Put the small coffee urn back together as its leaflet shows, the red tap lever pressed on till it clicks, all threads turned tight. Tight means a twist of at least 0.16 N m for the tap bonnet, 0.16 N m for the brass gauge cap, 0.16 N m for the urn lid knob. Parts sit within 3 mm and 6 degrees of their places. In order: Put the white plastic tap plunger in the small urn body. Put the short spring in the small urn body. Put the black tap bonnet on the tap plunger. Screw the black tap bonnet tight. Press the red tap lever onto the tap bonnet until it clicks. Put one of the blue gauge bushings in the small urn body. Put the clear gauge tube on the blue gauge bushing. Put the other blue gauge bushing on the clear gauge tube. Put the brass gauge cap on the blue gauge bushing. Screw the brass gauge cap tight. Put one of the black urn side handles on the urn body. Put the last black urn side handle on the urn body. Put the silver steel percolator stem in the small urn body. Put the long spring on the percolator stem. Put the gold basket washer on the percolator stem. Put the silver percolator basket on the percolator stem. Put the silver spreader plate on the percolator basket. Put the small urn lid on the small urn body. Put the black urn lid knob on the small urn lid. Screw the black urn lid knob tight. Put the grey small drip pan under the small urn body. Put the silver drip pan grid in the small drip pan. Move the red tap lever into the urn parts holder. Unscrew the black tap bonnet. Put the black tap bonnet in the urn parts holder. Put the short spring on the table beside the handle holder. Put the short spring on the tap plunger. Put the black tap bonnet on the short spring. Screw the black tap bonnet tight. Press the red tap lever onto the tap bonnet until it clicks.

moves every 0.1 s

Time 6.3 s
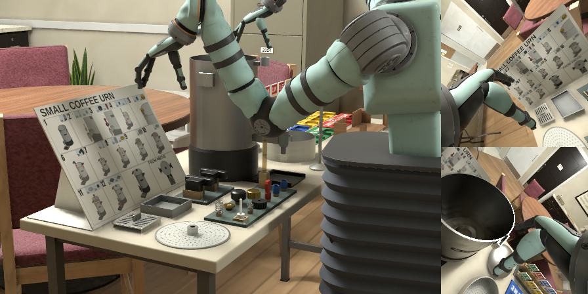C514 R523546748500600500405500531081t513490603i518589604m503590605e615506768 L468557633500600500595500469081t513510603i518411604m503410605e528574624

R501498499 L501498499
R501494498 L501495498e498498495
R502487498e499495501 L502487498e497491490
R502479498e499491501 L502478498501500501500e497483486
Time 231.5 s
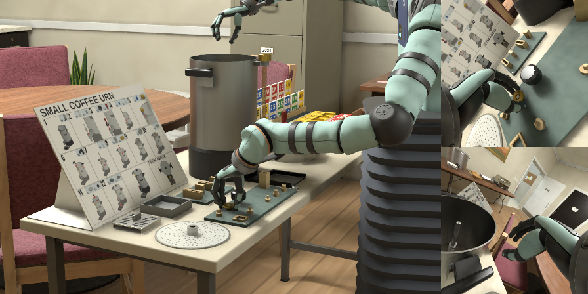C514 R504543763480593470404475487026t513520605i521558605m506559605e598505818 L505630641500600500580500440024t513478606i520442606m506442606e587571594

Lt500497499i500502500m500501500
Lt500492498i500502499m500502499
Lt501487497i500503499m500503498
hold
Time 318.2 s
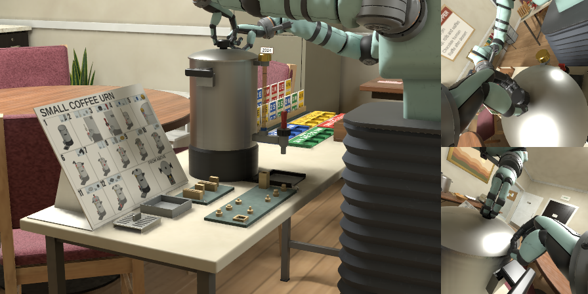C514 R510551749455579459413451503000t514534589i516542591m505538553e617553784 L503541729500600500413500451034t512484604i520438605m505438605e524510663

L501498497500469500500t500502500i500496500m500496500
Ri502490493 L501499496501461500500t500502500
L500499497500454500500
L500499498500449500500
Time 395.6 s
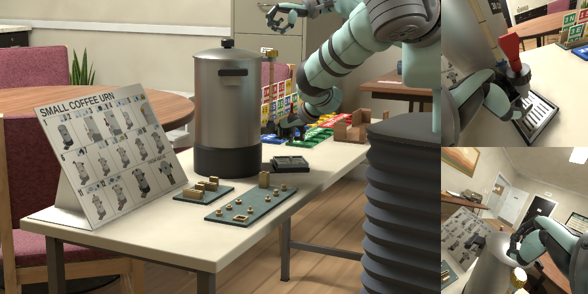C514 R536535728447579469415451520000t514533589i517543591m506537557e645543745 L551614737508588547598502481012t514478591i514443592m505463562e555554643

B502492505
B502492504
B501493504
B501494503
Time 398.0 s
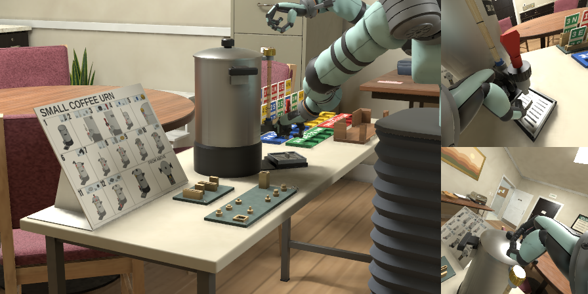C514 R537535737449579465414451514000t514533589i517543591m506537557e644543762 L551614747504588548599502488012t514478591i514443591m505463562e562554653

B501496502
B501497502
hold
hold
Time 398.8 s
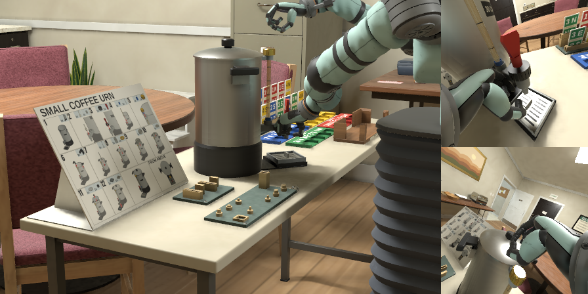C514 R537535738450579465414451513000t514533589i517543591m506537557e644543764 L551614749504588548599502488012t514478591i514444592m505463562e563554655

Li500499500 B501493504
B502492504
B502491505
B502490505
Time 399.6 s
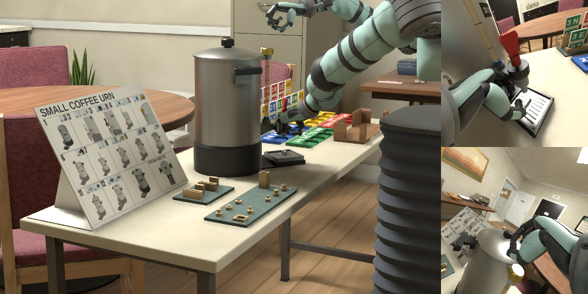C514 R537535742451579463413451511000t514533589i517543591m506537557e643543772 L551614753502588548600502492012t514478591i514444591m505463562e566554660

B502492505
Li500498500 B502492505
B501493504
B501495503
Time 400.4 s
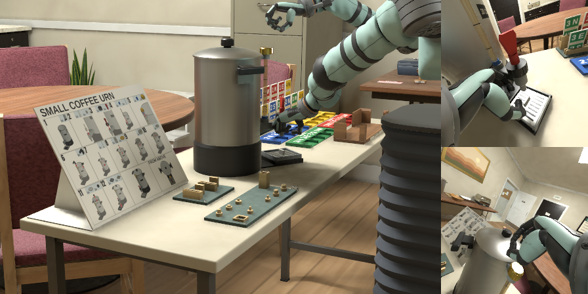C514 R537535745452579462413451509000t514533589i517543591m506537557e643543776 L551614757501588548600502493013t514478591i514442591m505463562e567554663

B500497502
B501496502
B501495503
B501493504
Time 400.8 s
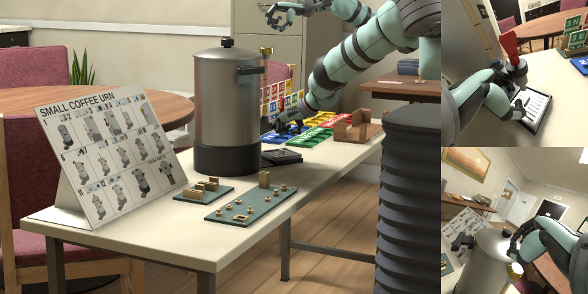C514 R537535745452579462413451509000t514533589i517542591m506537557e642543778 L551614757501588548600502494013t514478591i514443592m505463562e568554664

B502492505
B502491505
B502490505
B502490505
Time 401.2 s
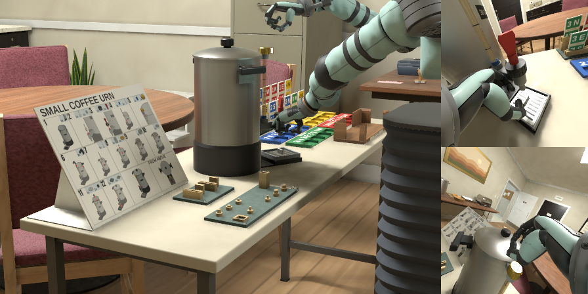C514 R537535748452579461413451507000t514533589i517542591m506537557e642543782 L550614759500588548600502496012t514478591i514444592m505463562e569554667

B502491505
B502491506
B502491505
B501492504
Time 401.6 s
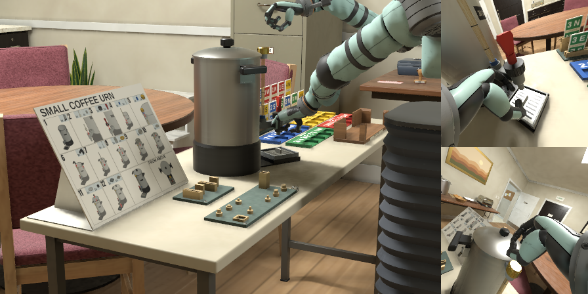C514 R537535750453579460413451506000t514533589i517543591m506537557e641543785 L550614762499588548600502497012t514478591i514444592m505463562e570554669

B501494504
B501495503
B501496502
hold
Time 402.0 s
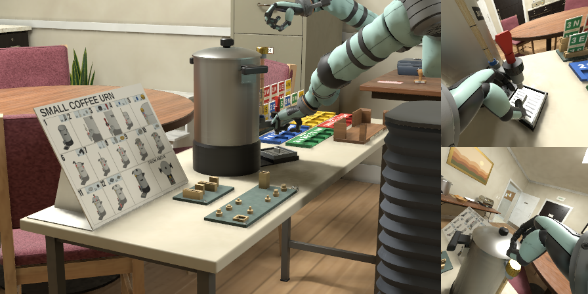C514 R537535751453579460413451505000t514533589i517543591m506537557e641543788 L550614763499588548600502498012t514478591i514443592m505463562e571554671

hold
hold
L500498498500500500500
Li500499500
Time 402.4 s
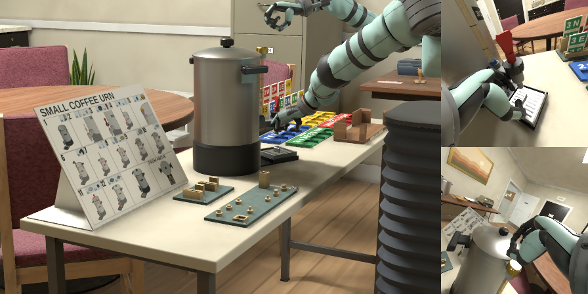C514 R537535751453579460413451505000t514533589i517542591m506537557e641543788 L550614764499588548600502498013t514478591i515443592m505463562e571554671

Rt501498504i499504505m500500504
Rt500489511i498519514m499502520
Rt497470515i500535515m498518539
Rt497461510i502541506m499546542
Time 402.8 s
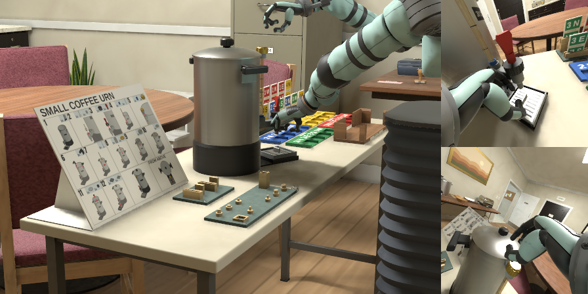C514 R537535751453579460413451505014t514522600i515561605m505538577e641543788 L550614764499588548600502498013t514478591i515443592m505463562e571554671

Rt498468503i505528499m500546528
Rt501483499m502533510
Rt501493499m501515500
Rt501497500m501509500
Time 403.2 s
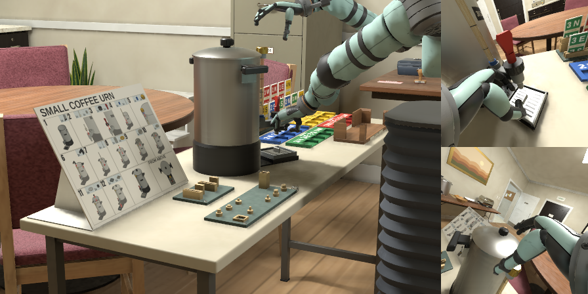C514 R537535751453579460413451505081t513491604i519589604m505584606e641543788 L550614764499588548600502498013t514478591i515443592m505463562e571554671

Li499500500
R502499499t500503501i500495501m500496500 L502498498
R512500504498500498500t500508501i500489501m500489500 L508498491e494502494
R524501510497501495500t500514501i500486501m500489500 L515498482e488506485
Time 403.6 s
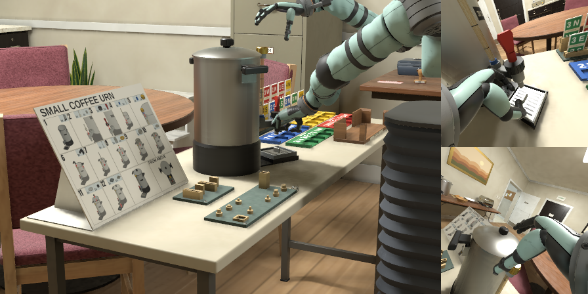C514 R539535752454579459412452506078t513493604i520583605m505583605e643543789 L551614762499588548600502498013t514478591i514443592m505463562e570554669

R535502516495501492500t500513500i500489500m500488500 L517496475500501500500e485509479
R542505520494501491500t499509500i500497500m500495500 L515493471499502500500
R542511524493501489500t499503500i500497500m500495500 L506486465498504500500
R536518526492500488500t500504500m500498500 L496480459497506500500e470499461
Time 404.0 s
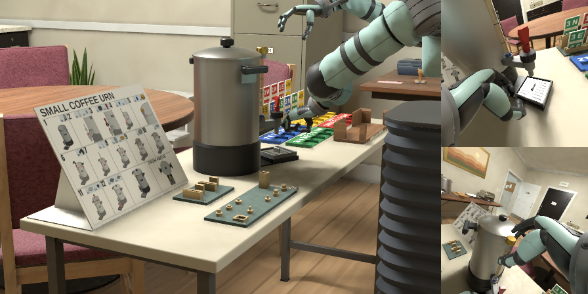C514 R556539761464580453407465511055t513506605i520574606m505574606e660539794 L557610750500589547600503495013t514478591i514443592m505463562e561558657

R522529526492500488500t501509499i500495499m500495499 L491477455496508500500e468492459
R507538526492501488500t500500499i500501500m500499500 L491476455495508500500e470488459
R493542523493501490500t500498500i501500500 L491476455495508500500e474486459
R483542519494501492500 L491476455495508500500e477483458
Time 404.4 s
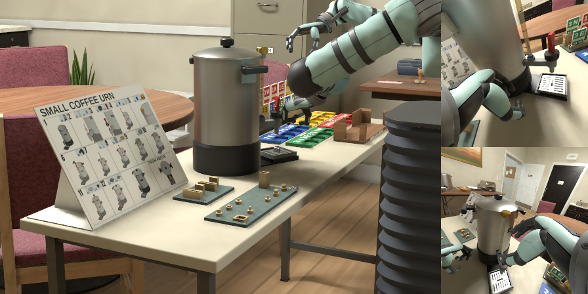C514 R561555773477579443403483515050t513509604i520572605m505571605e665542793 L553601730504591541598503483013t514478591i514443592m505463562e548554638

R479542516495501493500 L491475455496508500500e479479458
R477542515496501493500 L492475455496508500500e482475458
R477543513496501493500 L492475455495508501500e485473457
R478542510497501494500 L492475455495508501500e488470456
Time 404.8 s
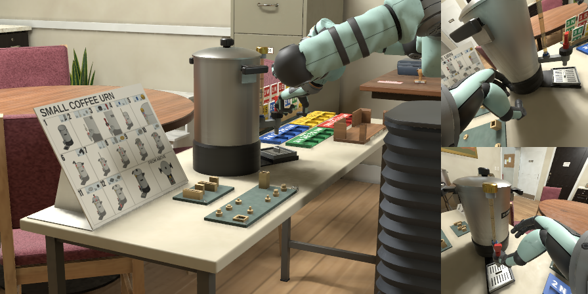C514 R551574780485575436402495517052t513507605i520572605m505571606e652549788 L549590711508593535596503471013t514478591i514443592m505463562e540543619

R482538501498501496500 L492475455495508500500
R487533492499502498500 L492475455495508500500
R493526486 L492475455496508500500
R497518485501501499500 L493476457496508500500
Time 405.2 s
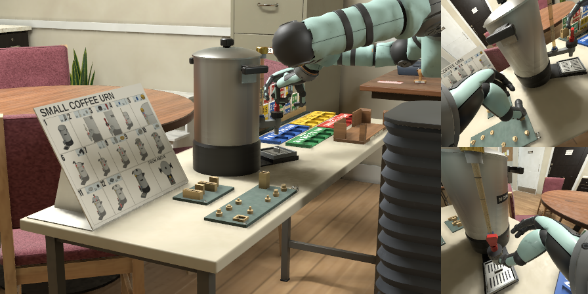C514 R545590778488574434402500518052t513507605i520572605m505571606e643555782 L545580691511595528591502459013t514478591i514443592m505463562e539529598

R499509490 L495480465496507500500
R500502497 L496485476497505500500
L498492488
hold
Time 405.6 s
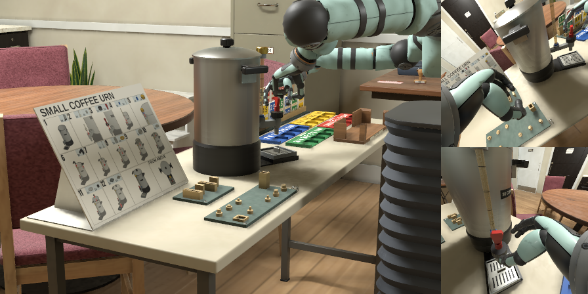C514 R544592775488574434402500518052t513507605i520572605m505571606e643556781 L543574680512597523588500453013t514478591i514443592m505463562e542520586

hold
hold
L501498499
hold
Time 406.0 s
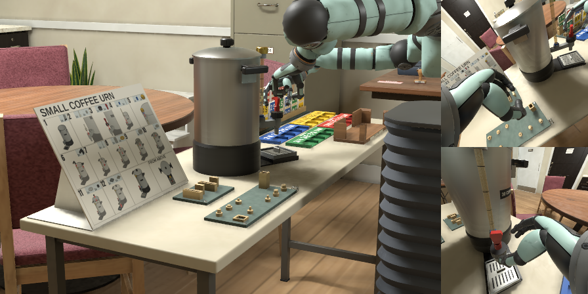C514 R544593776488574434402500518052t513507605i520572605m505571606e643556781 L543574680512597523588500453013t514478591i514443592m505463562e542519586

R501498500
hold
R501498500
hold
hold
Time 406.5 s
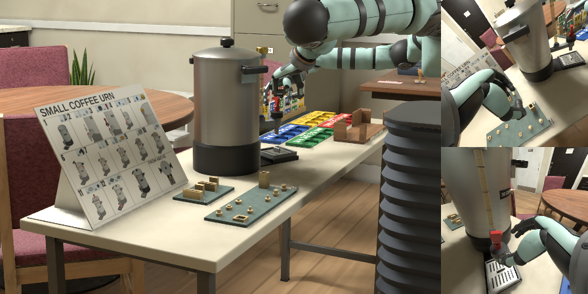C514 R544592776488574434402500518052t513507605i520572605m505571606e643556781 L543574680512597523588500453013t514478591i514443592m505463562e542519586

R502507492
R501515484
R500517483
R499515486
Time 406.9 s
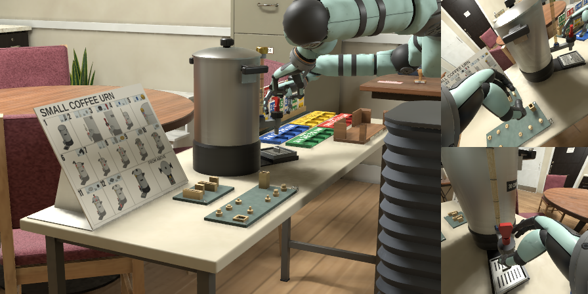C514 R544599770488574434402500518052t513507605i520572605m505571606e643559779 L543574680512597523588500453013t514478591i514443592m505463562e542519586

R500508491
R501501497
hold
Rt500502500i500497500m500497500
Rt500505500i500495500m500495500
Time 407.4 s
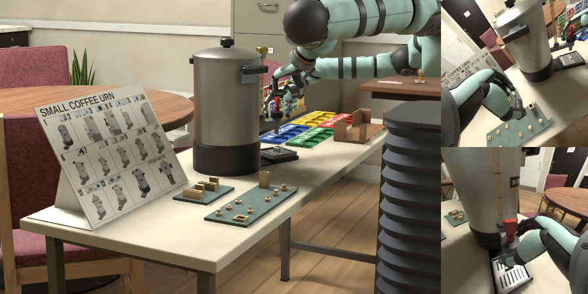C514 R544600769488574434402500518050t513508605i520570605m505570606e643561778 L543574680512597523588500453013t514478591i514443592m505463562e542519586

Rm500495500
Rt500504500i500495500m500495500
Rt500504500i500495500m500494500
Rt500504500i500495500m500495500
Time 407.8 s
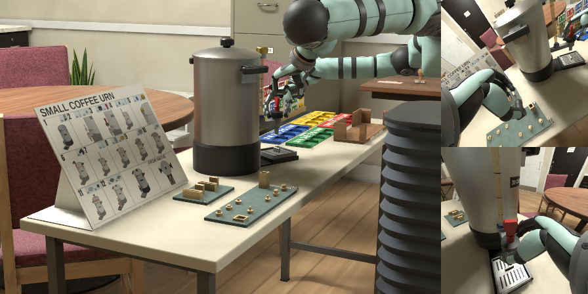C514 R544600769488574434402500518038t513513605i520564605m505563606e643561778 L543574680512597523588500453013t514478591i514443592m505463562e542519586

Rt500504500i500494500m500494500
Rt500504500i500494500m500499500
Rt500504500i499499500
Rt500505500
Rt500507499i499495499m500495499
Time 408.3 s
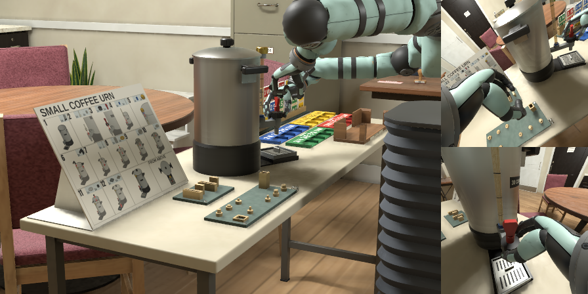C514 R544600769488574434402500518033t513517605i520562606m505562606e643561778 L543574680512597523588500453013t514478591i514443592m505463562e542519586

Rt501520495i499486497m500487496
Rt503532488i498479494m499481493
Rt503534485i497479493m499480492
Rt504536485i497479493m499480492
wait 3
